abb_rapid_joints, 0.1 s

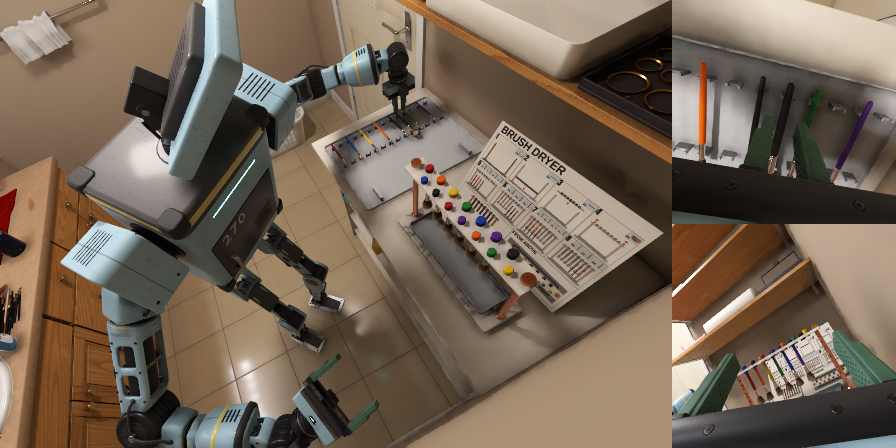R joints 29 50 -28 96 7 46 -111, 506 -249 222, 51 73 45, 86 -41 -31, 99. L joints -7 63 39 78 63 -96 -67, 261 723 70, 0 0 -100, 63 77 0, 22. Torso joints 475. Base. Camera 632 -273 906, -38 42 -82, 89 41 -20
T_ROB_R: MoveAbsJ [29.5,49.6,-28.2,95.6,6.9,45.6,-110.9], vmax, fine, tool0;
T_ROB_R: g_MoveTo 99.5;
T_ROB_L: MoveAbsJ [-7.3,62.5,39.3,78.3,63.3,-95.6,-67.2], vmax, fine, tool0;
T_ROB_L: g_MoveTo 21.8;
Set_torso [474.6];
Set_base [0.0,0.0,0.0];

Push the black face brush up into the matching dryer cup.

T_ROB_L: MoveAbsJ [-7.0,62.3,38.7,78.5,63.1,-95.2,-66.9], vmax, fine, tool0;
Set_base [0.1,0.0,0.0];
